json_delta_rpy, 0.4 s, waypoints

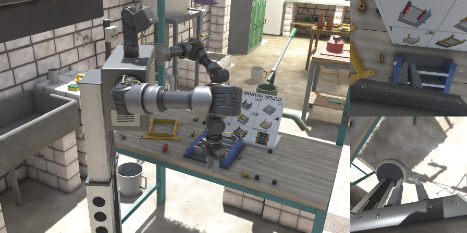R 402 -200 1072, 0 0 -100, 53 -85 0, 32. L 446 419 991, 3 16 -99, 84 -54 -6, 7. Base. Camera 296 -1504 1933, -4 90 -43, 100 4 1

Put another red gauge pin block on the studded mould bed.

{"right": {"position": {"x": -0.4, "y": -0.6, "z": -0.6}, "rotation": {"roll": 0.0, "pitch": -0.2, "yaw": 0.0}}, "left": {"position": {"x": 19.8, "y": -53.1, "z": -7.7}, "rotation": {"roll": 0.0, "pitch": -0.1, "yaw": 32.0}, "grip": 0.00}, "base": {"forward": 0.2, "left": 0.0, "turn_left": 0.0}}
